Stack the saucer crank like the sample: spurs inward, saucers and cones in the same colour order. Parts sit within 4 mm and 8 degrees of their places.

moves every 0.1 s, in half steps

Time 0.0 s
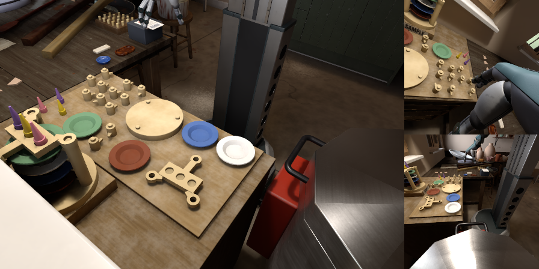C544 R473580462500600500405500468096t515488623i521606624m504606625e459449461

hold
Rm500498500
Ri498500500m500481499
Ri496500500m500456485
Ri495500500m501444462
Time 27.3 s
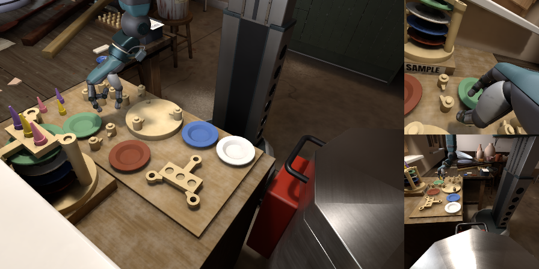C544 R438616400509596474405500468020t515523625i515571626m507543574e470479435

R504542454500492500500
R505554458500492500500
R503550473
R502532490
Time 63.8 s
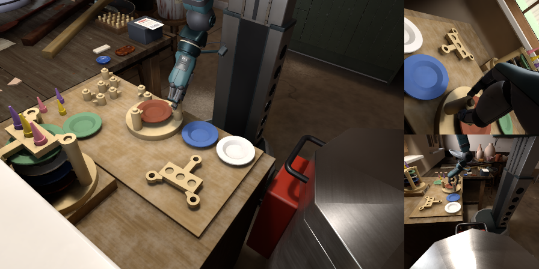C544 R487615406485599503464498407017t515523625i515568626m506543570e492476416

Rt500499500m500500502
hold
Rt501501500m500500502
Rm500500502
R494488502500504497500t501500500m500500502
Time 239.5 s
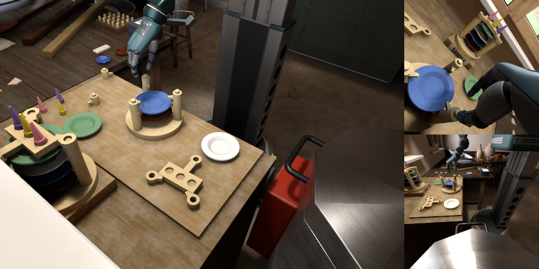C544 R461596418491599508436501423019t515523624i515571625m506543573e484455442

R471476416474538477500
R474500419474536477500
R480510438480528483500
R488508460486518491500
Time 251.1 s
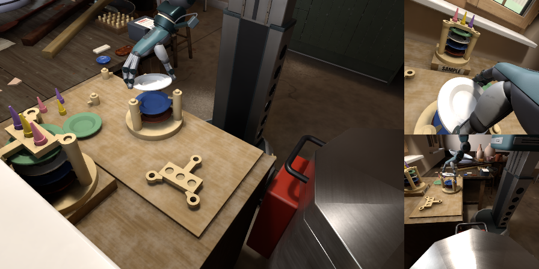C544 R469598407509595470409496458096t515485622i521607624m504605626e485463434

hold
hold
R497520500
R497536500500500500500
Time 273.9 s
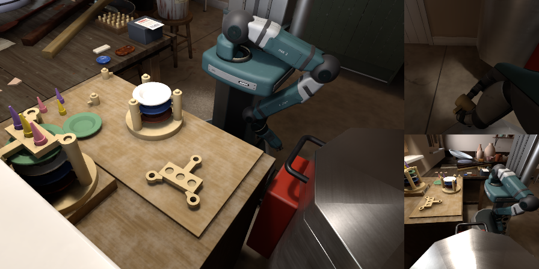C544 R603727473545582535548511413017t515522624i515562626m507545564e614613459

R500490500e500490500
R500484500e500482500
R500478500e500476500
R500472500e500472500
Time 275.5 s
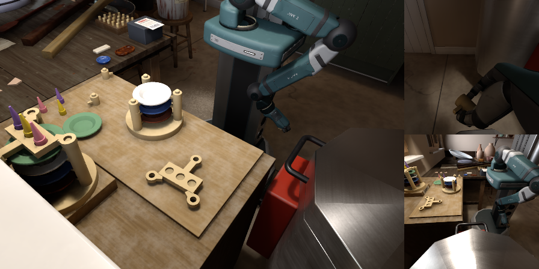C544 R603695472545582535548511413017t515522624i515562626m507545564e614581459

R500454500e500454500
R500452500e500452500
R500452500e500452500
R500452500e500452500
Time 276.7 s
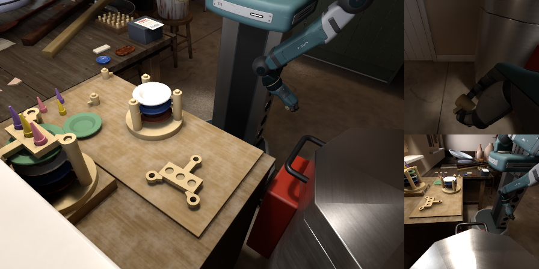C544 R603666472545582535548511413017t515522624i515562626m507545564e614551459

R499454501e500454500
R500454500e500454500
R500454500e500454500
R500452500e500452500
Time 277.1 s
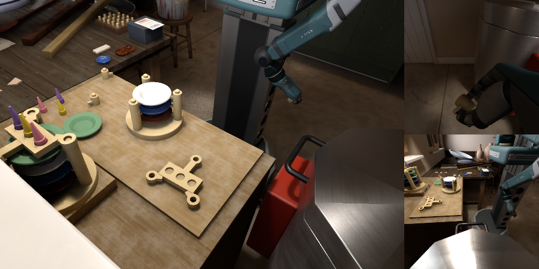C544 R603657472545582535548511413017t515522624i515562626m507545564e614541459

R500452500t502508498e500452500
R500452500e500452500
R500454500e500454500
R500456500e500456500
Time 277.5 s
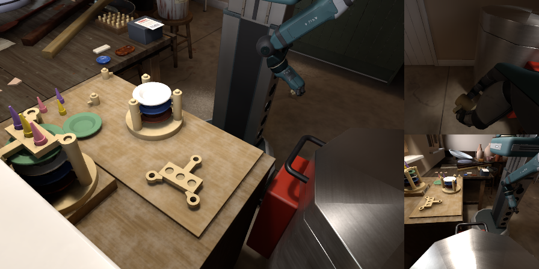C544 R603645472545582535548511413016t516523624i515563626m507545564e614531459

R500456500e500456500
R500454500e500454500
R499454501e500454500
R499456501e500456500
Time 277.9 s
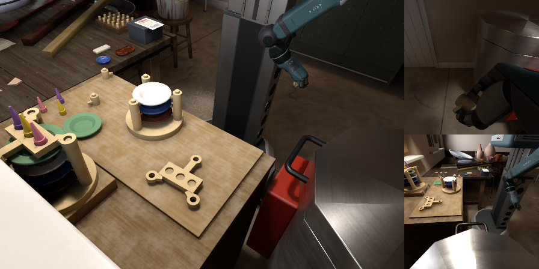C544 R603636472545582535548511413016t516523624i515563626m507545564e614522459

R500462500e500460500
R500468500e499464501
R500472500e499470501
R500478500
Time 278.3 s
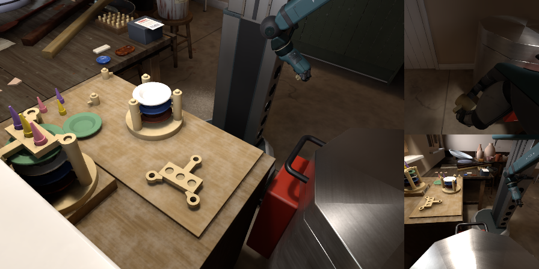C544 R603629472545582535548511413016t516523624i515563626m507545564e614514459

R500486500e500486500
R500492500
hold
hold
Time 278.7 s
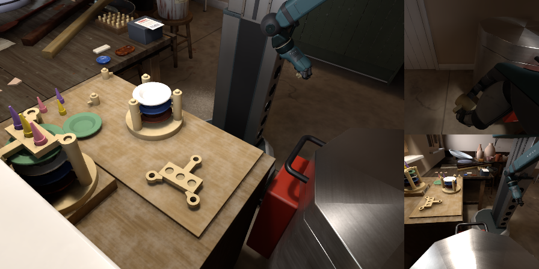C544 R603627473545582535548511413016t516523624i515563626m507545564e614513459

hold
R514496477499506501500
R530494452499512501500t500507499
R548490428499516501500
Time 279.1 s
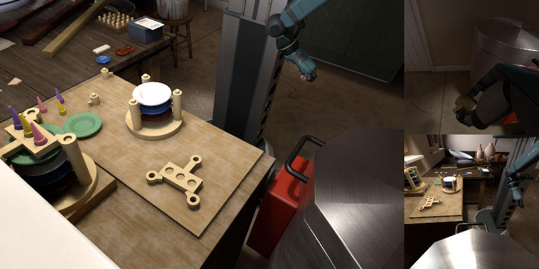C544 R607626466546583532543511411016t516523624i515563626m507545564e613509455

R561486409497518503500
R562480398497518505500
R554476391498516507500
R537468388497516508500
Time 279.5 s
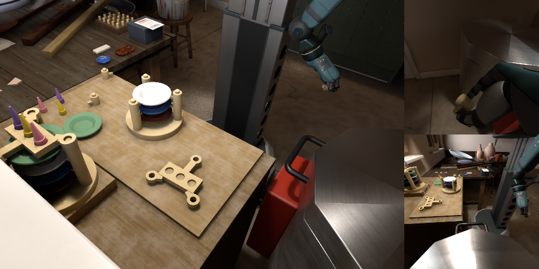C544 R620622444547585525532511406016t515522624i515563626m507545564e609495443

R518460385495514510500
R499454387495514512500
R483450387496512514500
R467452390496508520500
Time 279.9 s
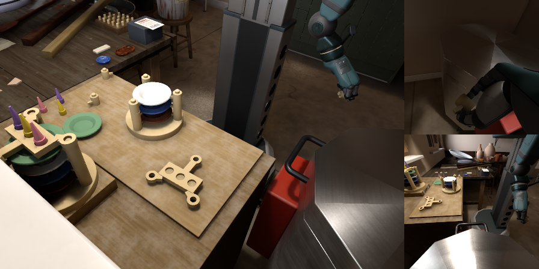C544 R619613421541589519522511403016t515522624i515563626m507545564e599479431

R453454395496502522500
R438458400495498528500
R426464408495492531500
R417470416494484532500
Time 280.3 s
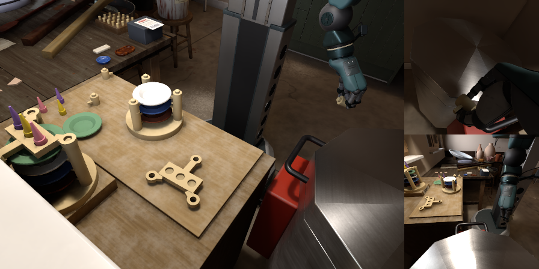C544 R608606403524595517522512403016t515522624i515563626m507545564e585465422

R411472421492478534500
R408476429492472534500
R406480436491466535500
R410486449488462532500
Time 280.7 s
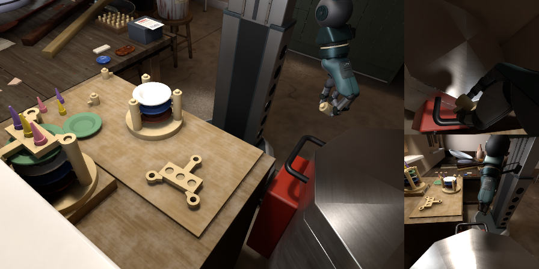C544 R586601386494599512541514410016t515522624i515563626m507545564e570458416

R415490461488458532500
R415494473485458532500
R415498482484458530500
R413502492481460530500
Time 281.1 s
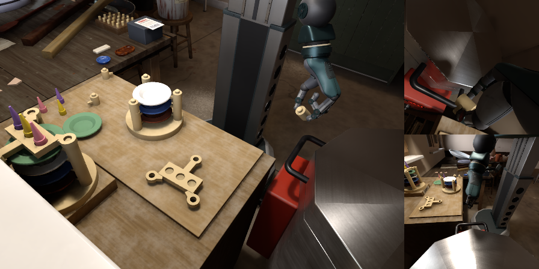C544 R568600380471596496563516424016t515523624i515563626m507545564e560456413

R409506497478462530500
R402510504477466531500
R396512506474470534500
R386514510469474535500
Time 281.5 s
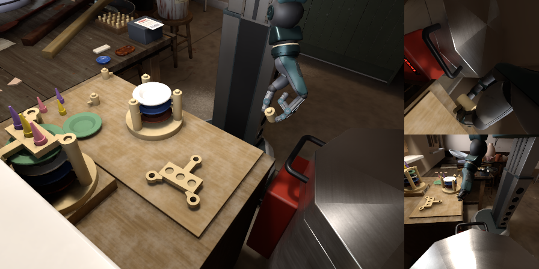C544 R547602380454584471575520437016t515523624i515563626m507545564e549460409

R380516510466482538500
R378522509466490538500
R383534510468496536500
R403564508474500531500
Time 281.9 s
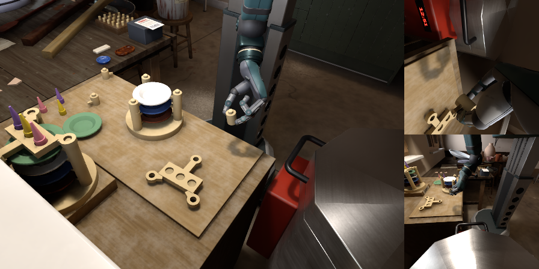C544 R522607381438561450574525438016t515523624i515563626m507545564e533475404

R429588504482502522500
R460590503489502512500
R486574502
R499542501
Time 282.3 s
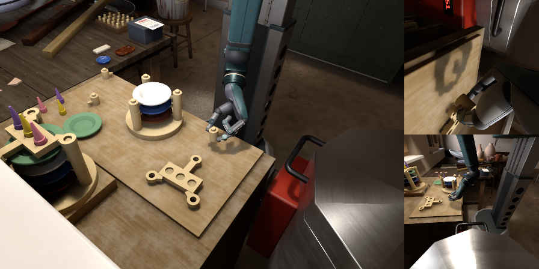C544 R515623382433552447572526435016t515523624i515563626m507545564e526498403

R500514500
hold
hold
R500518500
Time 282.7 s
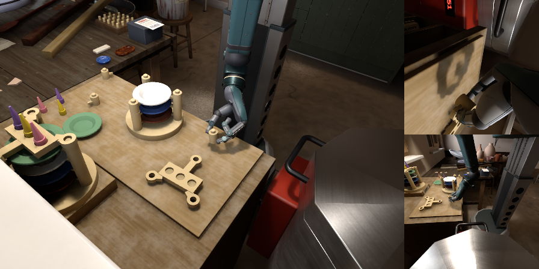C544 R515624382433552447572526435016t515523624i515563626m507545564e526500403

R500536500
R500536500
R500524500t501505499i501495498
R501512501t500502500i500498500
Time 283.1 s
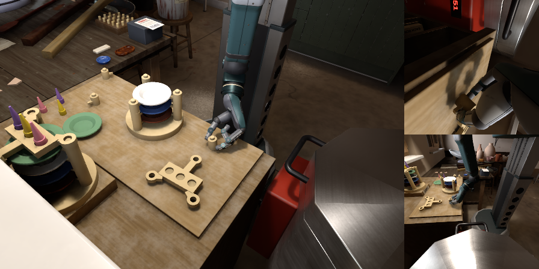C544 R515631382433552447572526435017t515522624i516563625m507545564e526506404

R501504501t500499500i500501500
Rt501497500i500503500
Rt501495500i500505500
Rt501493500i500512499m500500502
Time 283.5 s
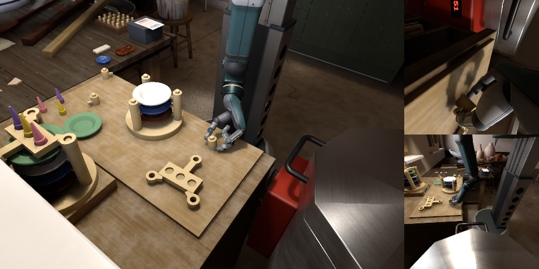C544 R515631382433552447572526435021t515520624i515565626m507545564e526507405

Ri500509500m500497505
Rt500497500i500505500m500498508
Rt500500501m500499507
R497494503t500501500
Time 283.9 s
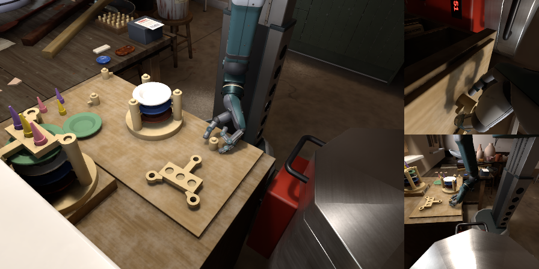C544 R515631382433553447572526435028t515515625i515574626m507543572e526507404

R496486504500502500500t500503500m500501502
R496470501t500505500m500501501
R497454500
R499446501
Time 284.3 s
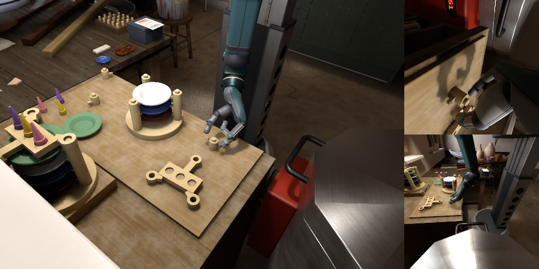C544 R515623382433553448571526435024t515519625i515574626m507544574e525501404

R499448501
R497468500m500500501
R499488499
hold
hold
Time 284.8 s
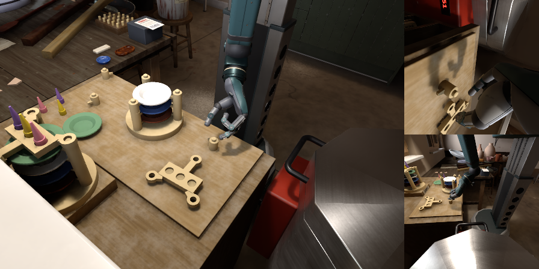C544 R514618382433553448571526435024t515520625i515574626m507544574e525494403

R499490501506506492500t500501500i500498500
R497482503514514482500t500506499i500494499m500500498
R494482502520524471500t500501500i500499500m499500500
R493488504525534462500t500501500i500499500
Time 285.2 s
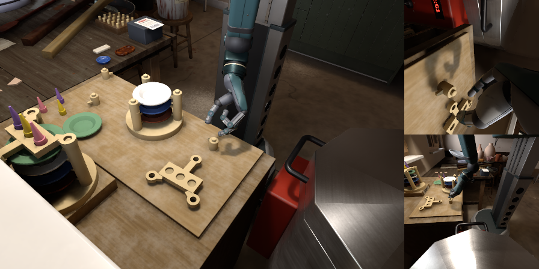C544 R514616383435564459568524430019t515523624i515570625m506544573e524486403

R493492504525540459500i500501500m500500501
R494492502521544460500
R493494501517548461500
R491494502514550464500
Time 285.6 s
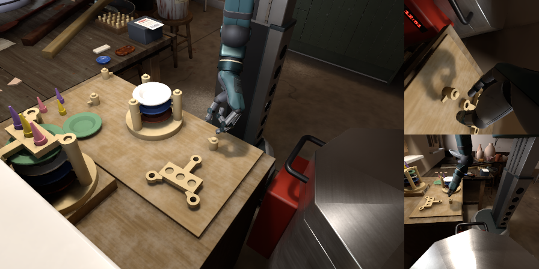C544 R513615385449586489549518415020t515522625i516571625m506544574e521475405

R491494502509550465500
R491496502506552468500
R491496502503554468500
R490498504502554469500
